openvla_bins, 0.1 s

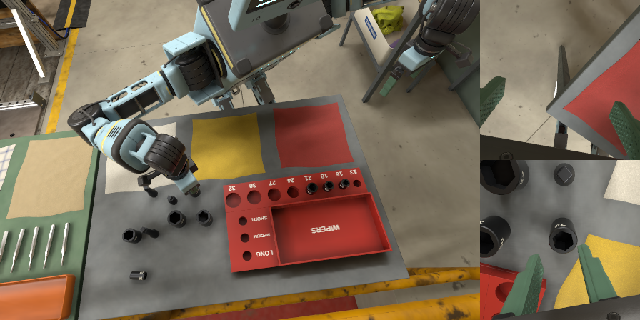R -152 72 723, 7 41 91, -61 -71 36, 38. L 467 -228 705, 5 41 91, -84 52 -18, 110. Base. Camera 775, -6 -41 -91

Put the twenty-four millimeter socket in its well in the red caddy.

127 129 130 128 128 128 87 128 128 128 128 128 128 255 128 128 128
